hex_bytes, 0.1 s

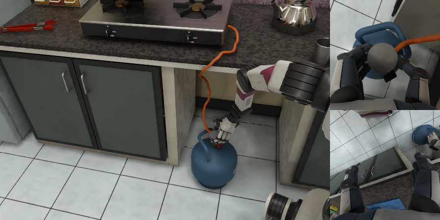R 634 583 789, 0 100 0, -81 0 58, 126, tips 0 -75 145, 23 74 147, 0 74 147, -23 74 147. L 198 1196 1127, -48 88 9, -3 -11 99, 54, tips 0 32 144, 23 -36 147, 0 -39 147, -23 -26 146. Camera 1527, -4 66 75, 100 6 0

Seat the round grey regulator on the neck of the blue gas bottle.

8008008008008008000008008008008008008008008008008008008008008008008008008008BF8008148028007ED8038007EC8028007ED801
